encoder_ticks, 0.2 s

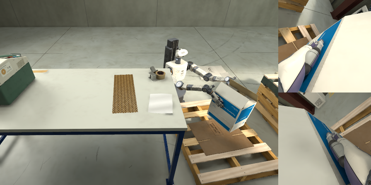R joints 87 4 -48 35 -122 47 -82, 863 -2 657, 41 88 -22, 76 -47 -45, 27, tips 48 106 74, 27 143 96, 4 154 102, -18 145 97, -40 125 83. L joints 81 6 -12 36 44 -60 74, 865 125 656, 37 -90 -23, -78 -44 45, 28, tips 51 -105 74, 27 -144 97, 4 -154 101, -18 -145 97, -40 -123 85. Torso joints 141. Base. Camera 1729 -1568 1892, -70 39 -60, 49 87 0
3037,2090,1507,2451,660,2585,1118,27,48,106,74,27,143,96,4,154,102,-18,145,97,-40,125,83,2974,2120,1917,2456,2546,1366,2894,28,51,-105,74,27,-144,97,4,-154,101,-18,-145,97,-40,-123,85,141,0,0,2048

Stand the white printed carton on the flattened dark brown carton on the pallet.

3019,2095,1515,2457,684,2571,1086,12,48,106,74,26,141,99,6,147,109,-18,140,102,-40,125,83,2962,2104,1921,2450,2560,1380,2876,13,49,-106,74,27,-139,102,6,-147,109,-18,-141,102,-40,-123,85,141,0,0,2048
